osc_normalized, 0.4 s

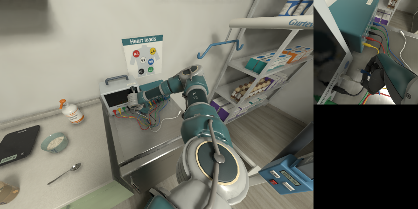R 526 -414 883, 52 9 -85, -42 -84 -35, 0, tips 19 35 106, 19 54 108, 7 45 63, -11 43 56, -22 42 51. Base. Head -53 44. Camera 102 -71 1470, 43 -57 -70, -80 -60 0

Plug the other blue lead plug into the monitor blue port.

[0.000, 0.000, 0.000, 0.000, 0.000, 0.000, 0.99, 0.000, 0.000, 0.000, 0.000, 0.000, 0.000, 0.000, 0.000, 0.000, 0.000, 0.000, 0.000, 0.000, 0.000, 0.000, 0.000, 0.000, 0.000, 0.000, 0.000]
